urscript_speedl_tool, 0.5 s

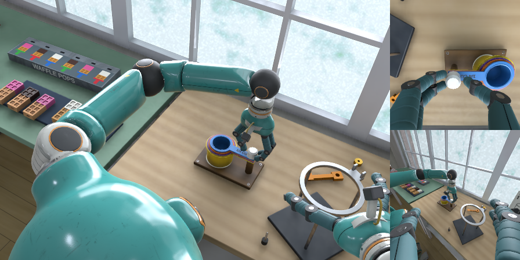R 262 579 437, -10 37 92, 98 -11 15, 126, tips 0 -75 146, 12 74 147, -12 74 147. L 200 887 803, 1 100 0, -84 1 55, 30, tips 0 24 145, 12 -23 147, -12 -22 147. Base. Camera 988, 4 71 70, 100 -5 0

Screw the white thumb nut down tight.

speedl(in_tool([0.000, 0.000, 0.000, 0.00, 0.00, 0.00]), a=5) # right
rq_move(0) # right
set_thumb([0.000, 0.000, 0.000]) # right
set_index([0.000, 0.000, 0.000]) # right
set_middle([0.000, 0.000, 0.000]) # right
speedl(in_tool([-0.002, -0.001, 0.000, 0.00, 0.01, 0.96]), a=5) # left
rq_move(243) # left
set_thumb([0.000, -0.016, -0.009]) # left
set_index([0.000, 0.009, -0.006]) # left
set_middle([0.000, 0.008, -0.006]) # left
set_base([0.000, 0.000, 0.000])
